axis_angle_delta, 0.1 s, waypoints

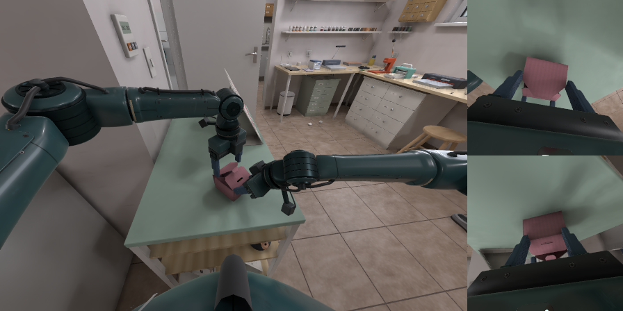R 440 -38 59, 45 47 -76, -72 70 1, 64. L 495 18 90, 3 3 -100, 71 -71 0, 87. Base. Head 0 39. Camera 114 0 439, 78 0 -63, 0 -100 0

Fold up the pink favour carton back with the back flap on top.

right position: 0.0 0.0 -0.5; rotation: -0.55 0.83 -0.08 1.3
left position: -0.4 -0.3 -0.5; rotation: -0.70 0.71 0.01 2.4; gripper: 8.1
base: 0.0 0.0 0.0
head: 1.0 0.2
